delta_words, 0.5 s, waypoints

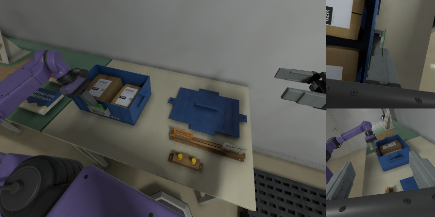R 313 236 268, -92 7 39, 40 14 91, 94. L -317 471 403, 39 91 -13, -32 0 -95, 0. Base. Head 25 52. Camera 615, 0 79 62, 100 0 0

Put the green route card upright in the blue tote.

L down 20 tipaway 0 B500500500
